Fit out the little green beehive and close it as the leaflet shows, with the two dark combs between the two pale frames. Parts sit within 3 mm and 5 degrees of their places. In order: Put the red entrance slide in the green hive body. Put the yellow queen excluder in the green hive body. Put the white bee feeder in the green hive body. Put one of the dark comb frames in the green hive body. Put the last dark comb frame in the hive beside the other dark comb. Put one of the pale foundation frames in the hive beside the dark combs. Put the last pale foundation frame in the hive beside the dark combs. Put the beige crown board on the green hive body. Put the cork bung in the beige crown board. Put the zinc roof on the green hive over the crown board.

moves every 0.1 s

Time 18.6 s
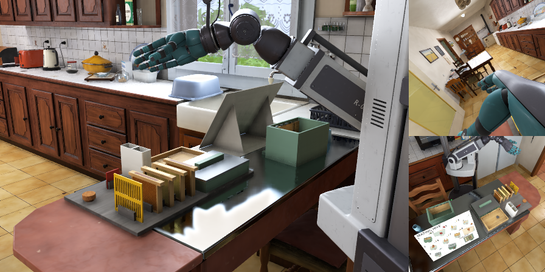C517 R467524473418535455454507589093t515490622i521603619m504605623r487605619l472601598e543522472

R501499502
R501497502
R501491501e499492499
R501483501e499484499
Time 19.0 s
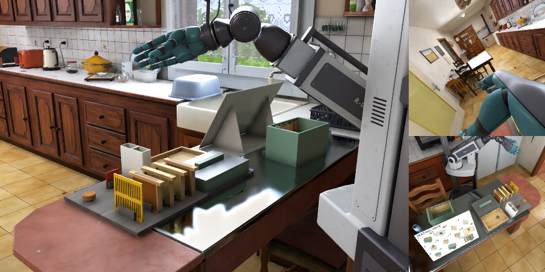C517 R467521473418535455454507589093t515490622i521603619m504605623r487605619l472601598e543520472

R501477502e499478499
R501472502e499473499
R501471502e499472499
R501474501e499475499
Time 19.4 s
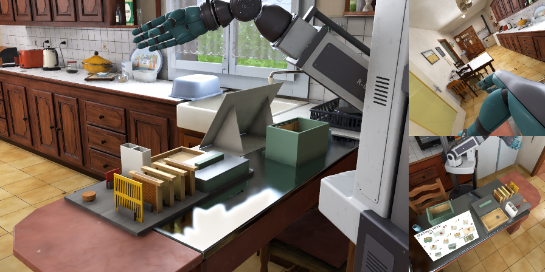C517 R467510473418535455454507589093t515490622i521603619m504605623r487605619l472601598e543510472

R501475501e499476499
R501475502e499476499
R501476502e499477499
R501478502e500478499
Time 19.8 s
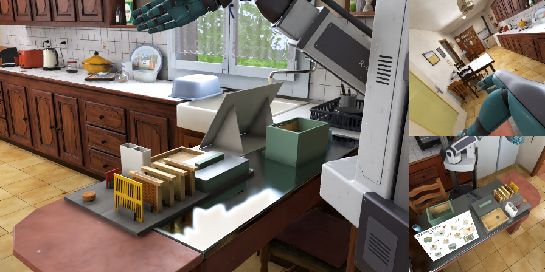C517 R467500473418535455454507589093t515490622i521603619m504605623r487605619l472601598e543499472

R501483502e499483499
R501491502
hold
hold
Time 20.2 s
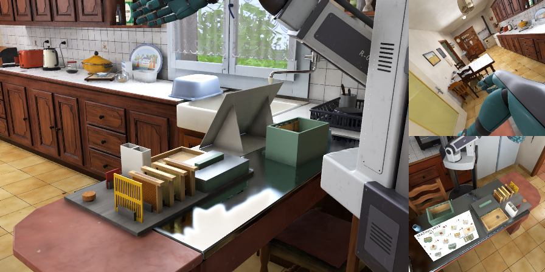C517 R467497473418535455454507589093t515490622i521603619m504605623r487605619l472601598e543495472

hold
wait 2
Rm500498500
Ri498500500m500480500r500490503l500497501
Ri496500500m500457492r500466500l501481506
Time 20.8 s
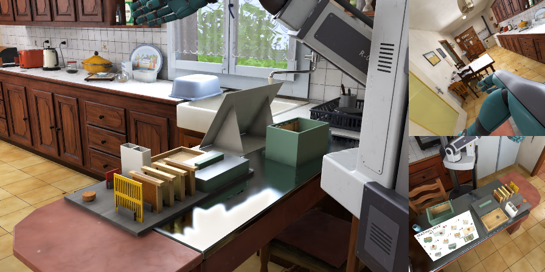C517 R467497473418535455454507589093t515490622i521603619m504601623r487604620l472601599e543495472

Ri495500499m502440473r502438482l505453501
Rm502453468r503441465l509438479
Rm502475476r504460459l509451470
Rm501492489r503485473l506475472
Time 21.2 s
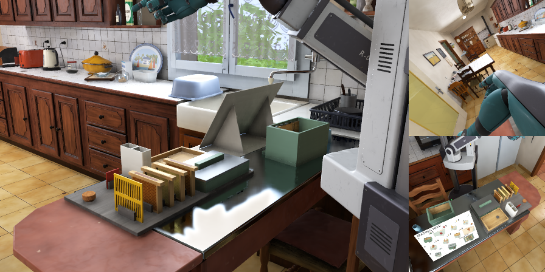C517 R467497473418535455454507589067t515490622i516603619m506540593r491534587l480536581e543495472

Rm500496493l503494485
Rr500499495
Rm500498496l501499497 B501506500
Rr500499498l501500498 B504519500
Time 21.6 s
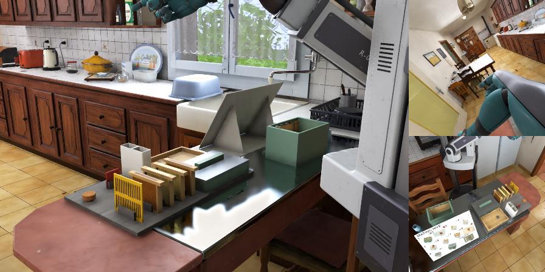C517 R466497473418535455454506589065t515490622i516603619m506536587r491532579l481532572e542495472

Rl501500499 B507532500
B509538501
B508533501
B504519500
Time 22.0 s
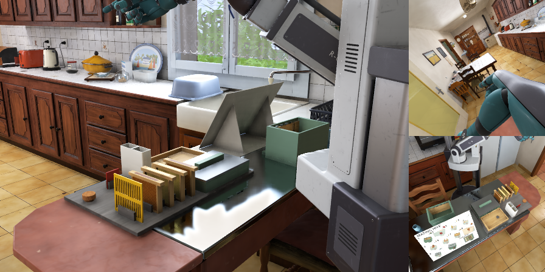C517 R450498473418535455454507589065t515490622i516603619m506536587r491531578l481532571e528495472

hold
hold
hold
hold
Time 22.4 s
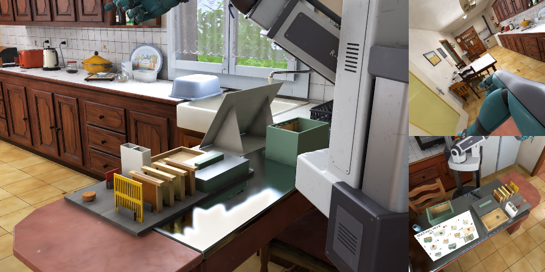C517 R451497473418535455454506589065t515490622i516603619m506536587r491531578l482532571e527495472

hold
hold
hold
R496502510505499500500t500503500i500498501
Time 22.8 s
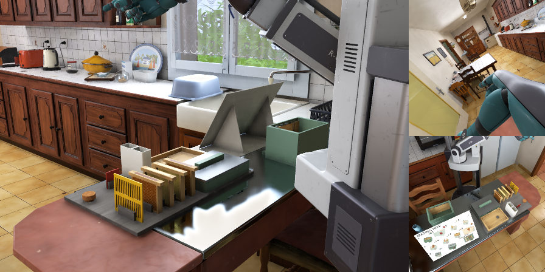C517 R451497473418535455454506589065t515490622i516603619m506536587r491531578l482532571e527495472

R489506520511498499500t500506500i499495502
R482515530517496498500t500509500i499492502
R479523535521495496500t500510500i499490503
R479529538523494494500t500511500i500490502
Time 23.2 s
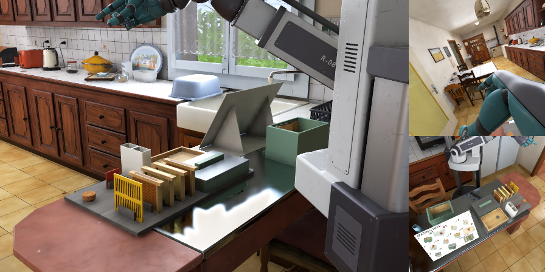C517 R443505485422550461448485584050t515500622i515594621m506536587r491531578l482532571e520499479

R480532537523493493500t500506500i500492502
R481535536523492492500t500504500i500498501
R482537535522492491500t500503500i500499500
R483538535522491490500i500498500
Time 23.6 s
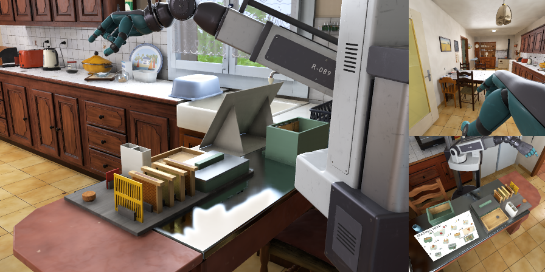C517 R435521500434570472436467570042t515506622i515589622m506536587r491531578l482532571e511506491

R484539534522490490500t500502500
R486539533521489489500
R487540532520488489500t500501500
R487541531519486488500
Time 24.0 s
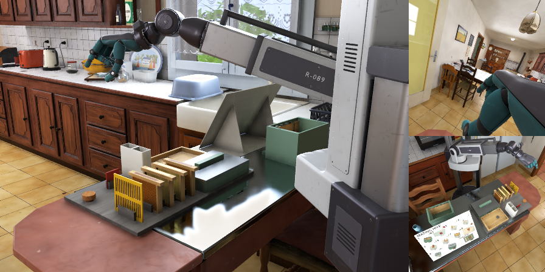C517 R429538513450585486421461547039t515508622i515587622m506536587r491531578l482532571e502514503

R488542530519485488500
R490543531519484487500
R491544530518483487500
R492545529517481487500
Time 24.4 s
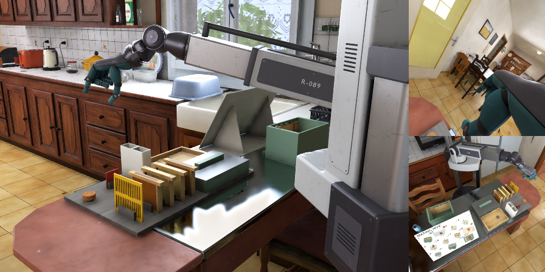C517 R425557526468595500406469516038t515508622i515587622m506536587r491531578l482532571e492523515

R493545528516480487500
R494546528514478487500
R495547527513476486500
R496546525511474487500
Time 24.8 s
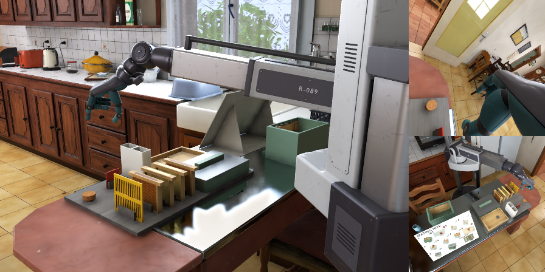C517 R423574536483598511402485485038t515508622i515587622m506536587r491531578l482532571e481533529

R498546524509472487500
R499545522507471488500
R500543520505471489500
R501539518502473491500
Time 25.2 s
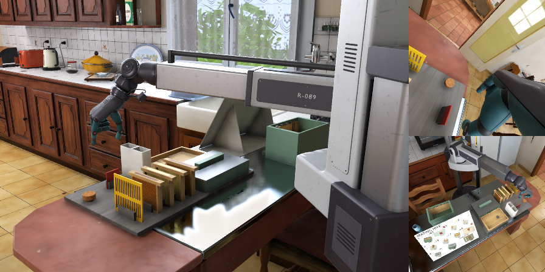C517 R423596546495598518419507442038t515508622i515587622m506536587r491531578l482532571e469544543

R502534514499476492500
R503528509498482494500
R502520506498488496500
R502512503498493498500
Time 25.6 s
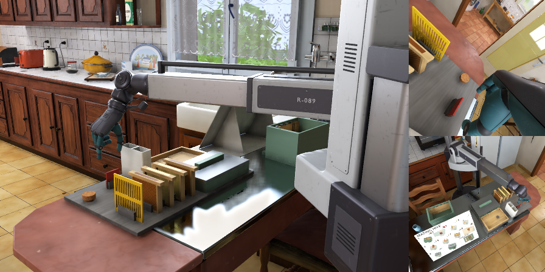C517 R423607549499599515436510424038t515508622i515587622m506536587r491531578l482532571e461553553

hold
hold
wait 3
R501498502
hold
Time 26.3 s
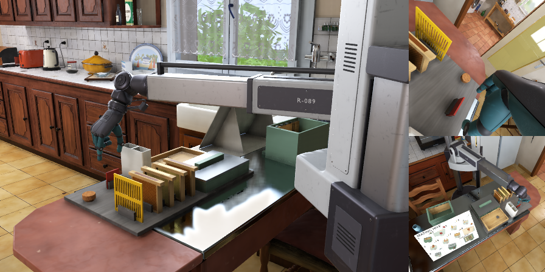C517 R423607549499599514437510423038t515508622i515587622m506536587r491531578l482532571e461554554

hold
hold
R502508500
R503517500
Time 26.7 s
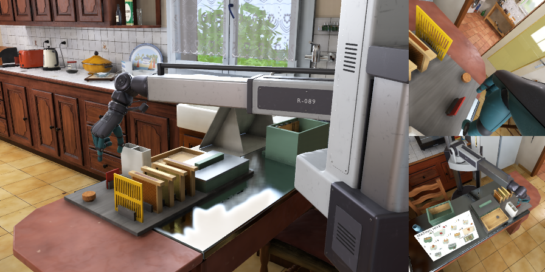C517 R424609549499599514437510423038t515508622i515587622m506536587r491531578l482532571e461555554

R503523500
R503524500500501501500
R502521500
R502519500
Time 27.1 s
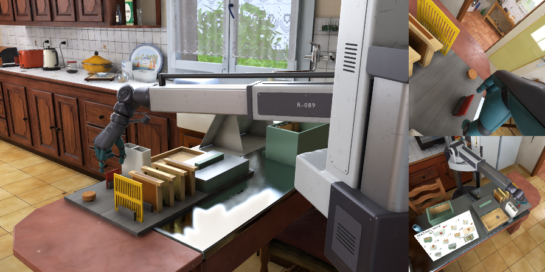C517 R424619549498599514436510424038t515508622i515587622m506536587r491531578l482532571e462564553

R501516500
R501513500
R501507500
hold
